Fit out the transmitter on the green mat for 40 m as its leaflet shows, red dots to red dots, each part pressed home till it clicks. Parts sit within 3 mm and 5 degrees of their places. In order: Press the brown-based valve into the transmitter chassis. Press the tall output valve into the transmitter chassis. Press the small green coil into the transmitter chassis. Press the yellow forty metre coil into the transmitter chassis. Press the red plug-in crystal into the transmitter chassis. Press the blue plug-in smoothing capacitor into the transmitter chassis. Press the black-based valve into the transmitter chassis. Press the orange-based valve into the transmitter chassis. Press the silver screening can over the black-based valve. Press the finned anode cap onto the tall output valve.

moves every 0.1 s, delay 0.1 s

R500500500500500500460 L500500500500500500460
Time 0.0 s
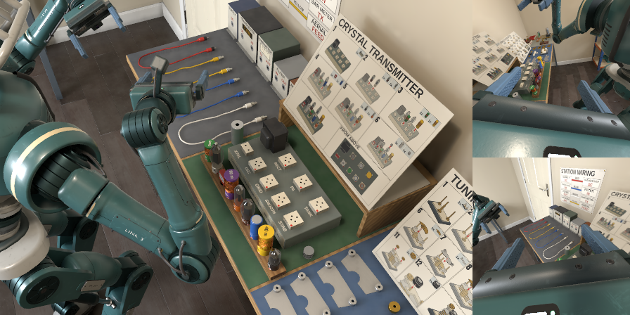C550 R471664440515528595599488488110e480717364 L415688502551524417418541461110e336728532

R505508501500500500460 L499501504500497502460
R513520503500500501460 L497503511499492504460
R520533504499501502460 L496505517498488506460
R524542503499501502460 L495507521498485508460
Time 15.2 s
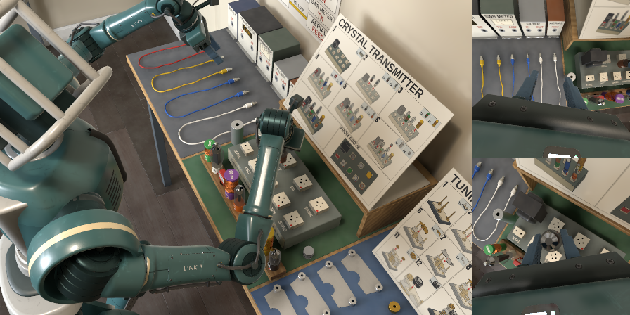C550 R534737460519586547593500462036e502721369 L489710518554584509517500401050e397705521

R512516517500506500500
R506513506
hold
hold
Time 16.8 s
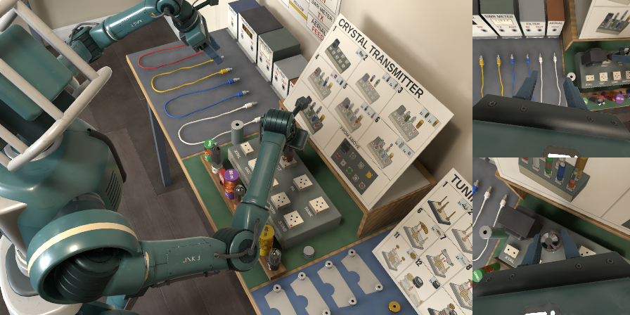C550 R537745464523586546590499457036e500723372 L489710518554584509517500401050e397705521

hold
R500511500
R500515500
R500519500
R501522500
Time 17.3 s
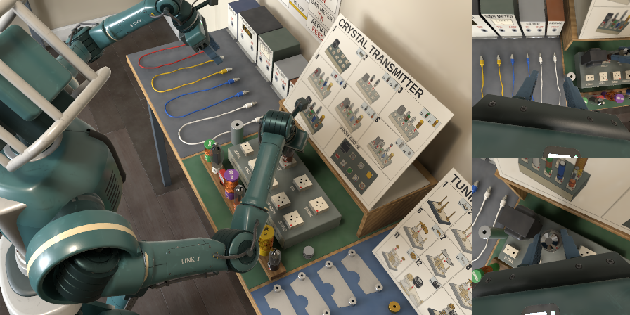C550 R537747464524585547590498457036e500724371 L488710518554584509517500401050e397705521

R500519500
hold
hold
R500509500
R500500500
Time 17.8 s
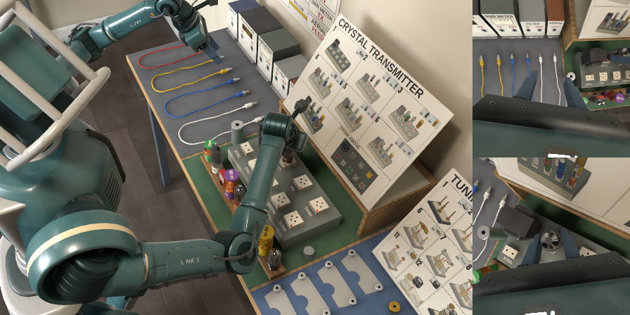C550 R537747464524585548591499458036e500724371 L488710518554584509517500401050e396705521

R500498500
hold
hold
hold
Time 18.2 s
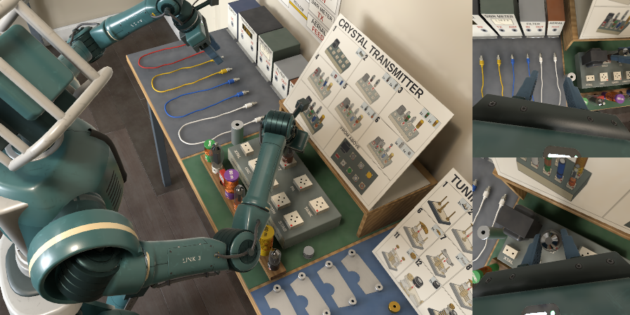C550 R537747464523586546590499457036e500723372 L489710518554584509517500401050e397705521

R499498500500500500510
hold
hold
R500500499
hold
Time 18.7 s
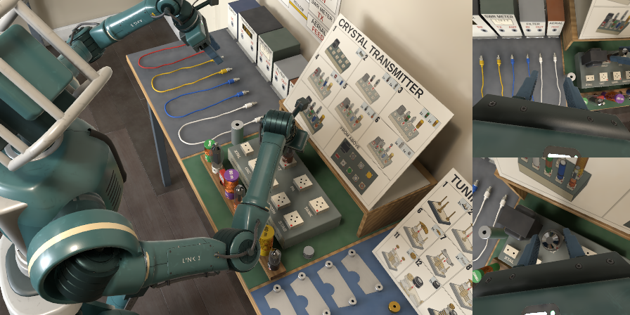C550 R536746464523586546590499457046e500723372 L489710518554584509517500401050e397705521

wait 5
R500501500
hold
hold
hold
R500486500
R500471500
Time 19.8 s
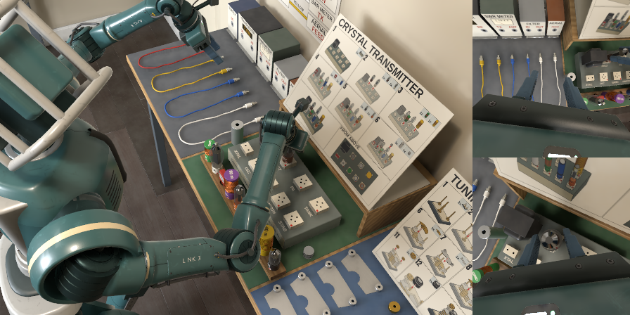C550 R537745464523586546590499457046e501722372 L489710518554584509517500401050e397705521

R499460500e506483508
R496460500500499500505e505483509
R484466501500496500500e503488506
R470476501500492500500e500497503
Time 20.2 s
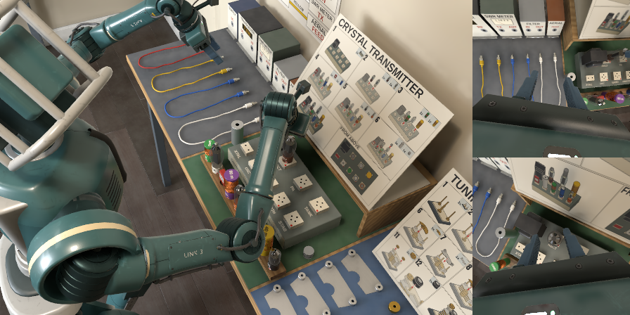C550 R534729464522586547591499459051e503716374 L489710518554584509517500401050e397705521

R457493501500489500500
R451507501500488501500
R448515502500487501500
R448515502501487500500
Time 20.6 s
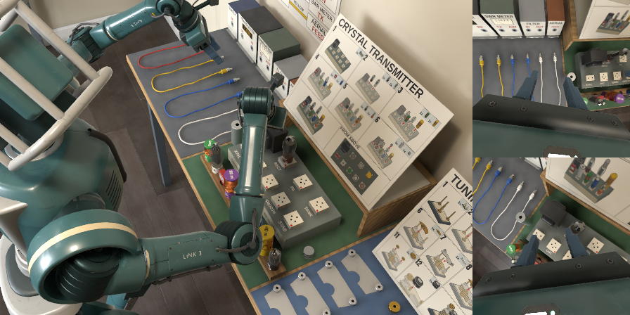C550 R514729465513586550597499476051e500721373 L489710518554584509517500401050e397705521

R448515501501487500500
R448515501501487501500e487519500
R452517501500487501500e486518501
R459521501500489500500
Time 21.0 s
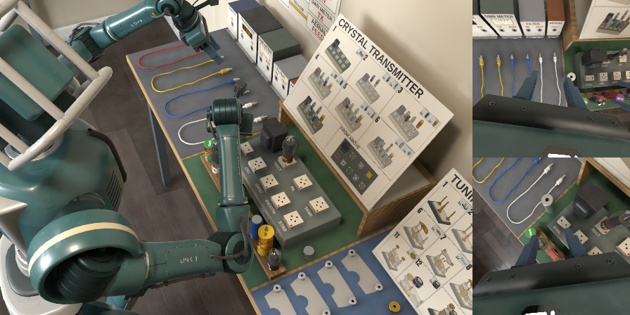C550 R493735465503585553600500494051e495729373 L489710518554584509517500401050e397705521

R475527501500494500500
R491531501
R500533500
R501533500
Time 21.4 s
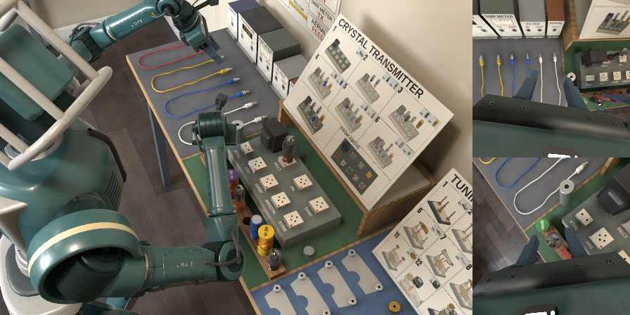C550 R486748465500585553600500500051e492735370 L489710518554584509517500401050e397705521

R501531500
R500526500
R500516500
hold
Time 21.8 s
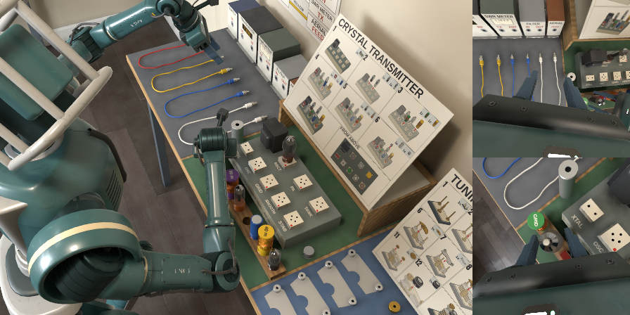C550 R486758465500585553600500500051e490739366 L489710518554584509517500401050e397705521

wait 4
R500499500
hold
hold
hold
R500500500500499500492
hold
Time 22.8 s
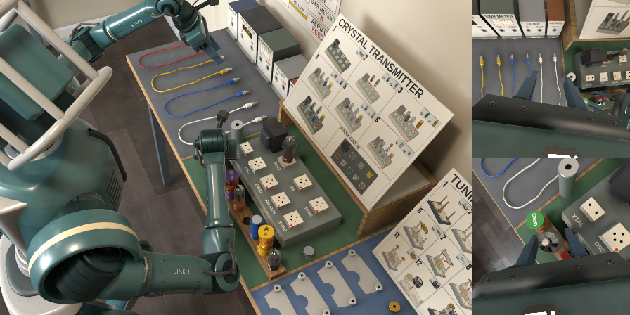C550 R486758465500585553600500500051e490739366 L489710518554584509517500401050e397705521

R501500500500500500492
R501500500500501500492
R500500500500500500492
R500500500500500500500
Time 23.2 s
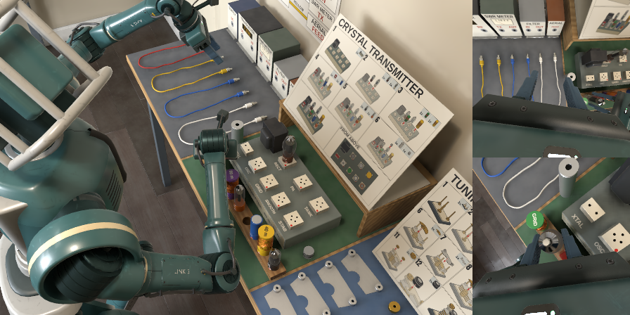C550 R486758465500585553600500500038e490739366 L489710518554584509517500401050e397705521

R500500500500500500492
hold
hold
R500486500e500498505
R500471500
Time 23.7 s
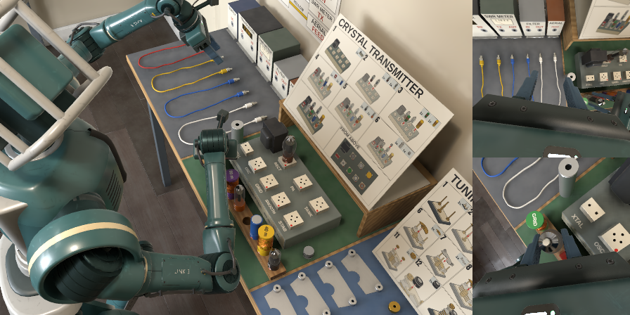C550 R486756465500585553600500500038e490739367 L489710518554584509517500401050e397705521

R499458500
R501455499
R511461496500502500500
R524472492500505500500
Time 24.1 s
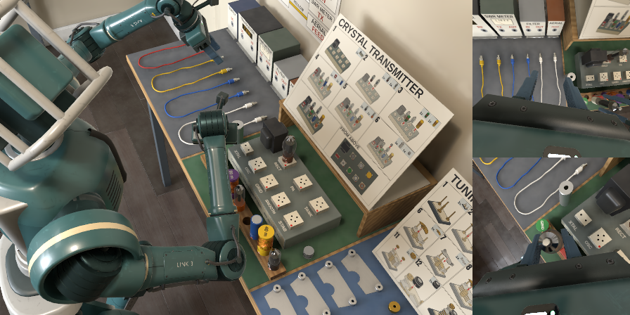C550 R488739465501585553600500499038e494731372 L489710518554584509517500401050e397705521

R537485487500507500500
R545495485500508500500e509496486
R549500484500509500500
R548501484500509500500
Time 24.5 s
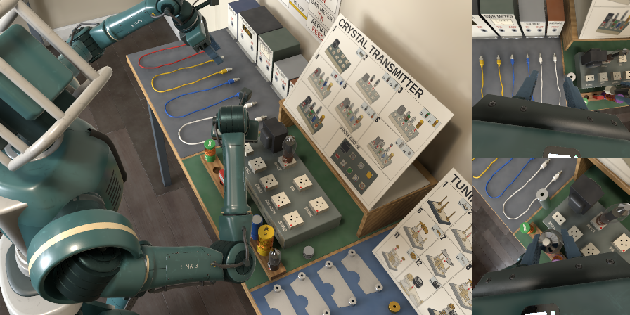C550 R506735459506585552599500488038e498729367 L489710518554584509517500401050e397705521

R549500484500509499500
R548500484500509499500
R548501484500510500500
R548500483500510500500
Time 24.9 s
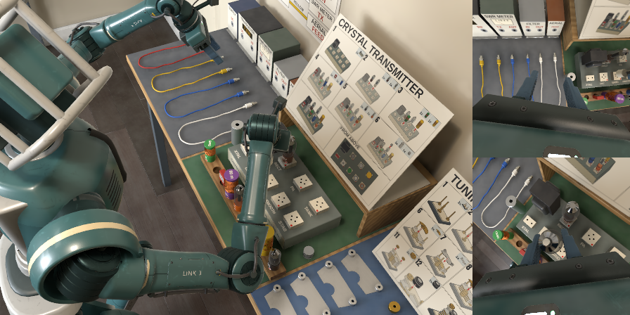C550 R526736452514585551597500474038e503726361 L489710518554584509517500401050e396705521

R548500484500509500500e506494492
R545502485500508499500
R533509489500506499500
R519514493500504499500
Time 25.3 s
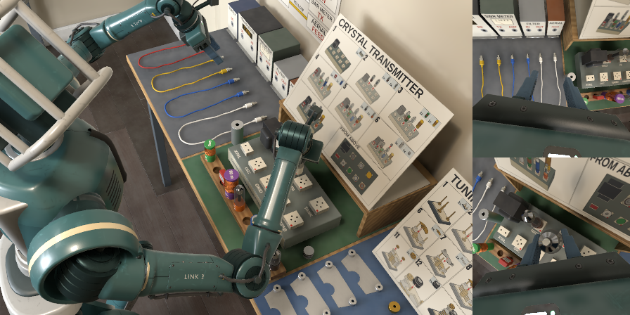C550 R544737446520585549593499464038e505723358 L489710518554584509517500401050e397705521

R507512497500502500500
R501505500
hold
hold
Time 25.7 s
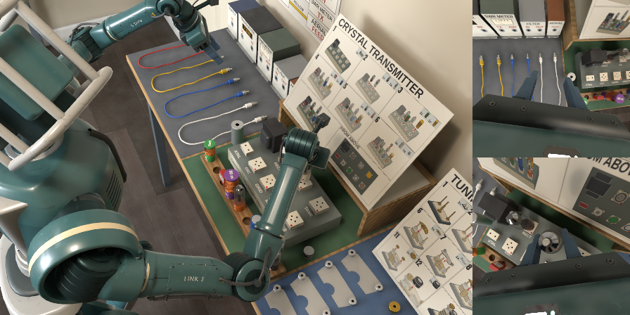C550 R546741445521585548592499462038e504724357 L489710518554584509517500401050e397705521

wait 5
R499502500
R499504500
R500505499
R500505499
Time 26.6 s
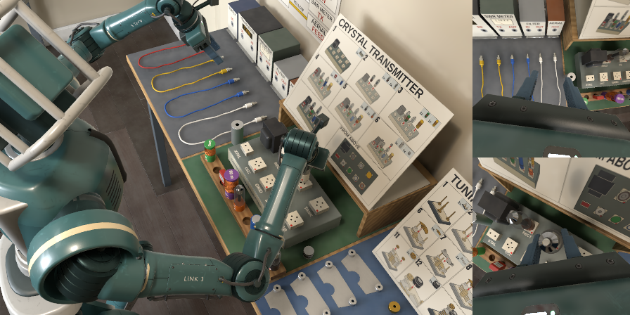C550 R546742446521585549592499462038e504725357 L489710518554584509517500401050e397705521

R500505499
R500506500
R500507500
R500509500
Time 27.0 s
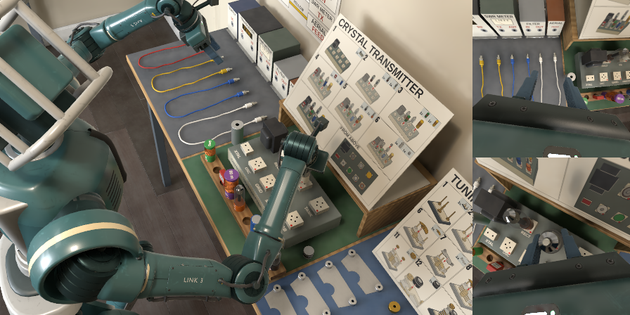C550 R546744445521585548592499462038e504726356 L489710518554584509517500401050e397705521

R500509500
hold
hold
R500510500
R500515500
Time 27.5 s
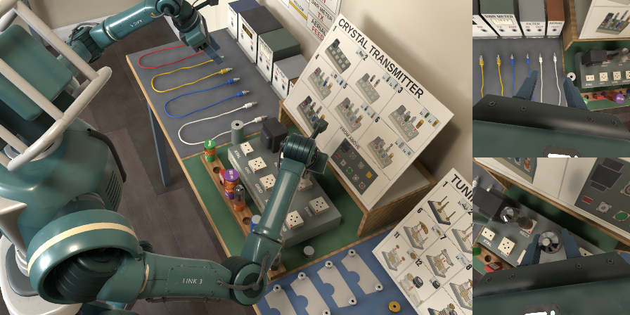C550 R546745445521585549592499462038e503726356 L489710518554584509517500401050e397705521

R500519500
R500522501
R500519500
hold
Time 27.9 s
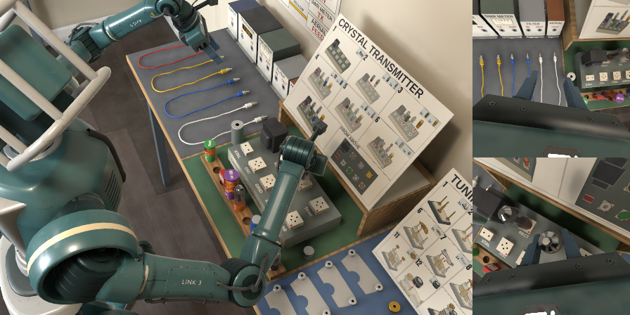C550 R546746445522584550593499462038e503727355 L488710518554584509517500401050e397705521

hold
R500509500
R499500500
R499498500
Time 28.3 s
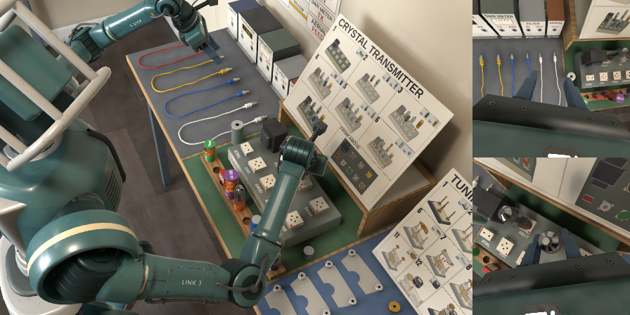C550 R546746445521584549593499462038e503727355 L489710518554584509517500401050e397705521

hold
hold
hold
R499498499500500500510
hold
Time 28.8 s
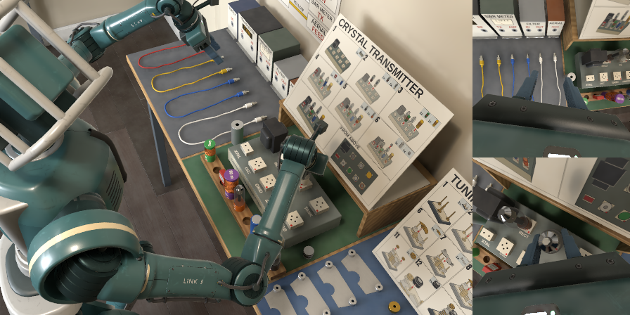C550 R546746445521585549592499462038e503727356 L489710518554584509517500401050e397705521

hold
hold
hold
hold
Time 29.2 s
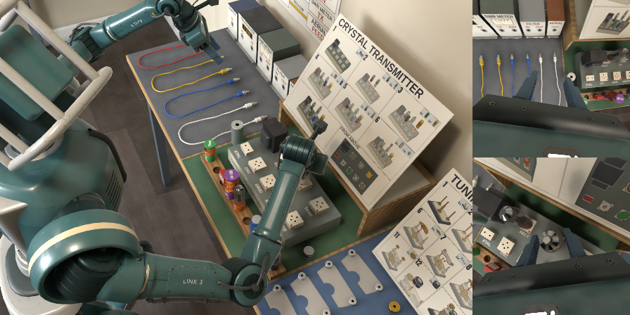C550 R546746445521585549592499462048e503726356 L489710518554584509517500401050e397705521

R500485501 L500510488500504500494
R500469500e506488508 L499520476500508501500
R500458499 L498528466500511502500
R500458495500501501500 L499532460500513501500
